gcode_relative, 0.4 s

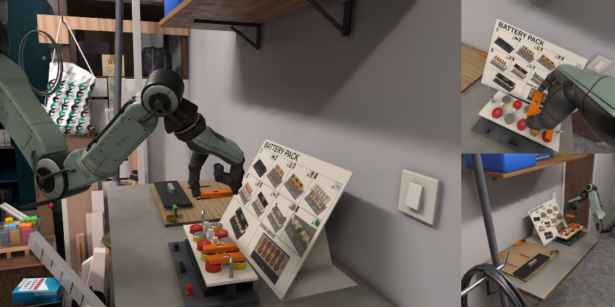R 254 -586 205, 18 19 -96, 72 -69 0, 46, tips 19 11 149, 19 100 150, 8 53 80, -13 51 71. Base. Camera -422 -1006 453, 85 49 -20, 50 -87 2

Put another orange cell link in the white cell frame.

G91 G1 X0.1 Y0.3 Z-57.8 A0.0 B0.0 C0.0 S31.3
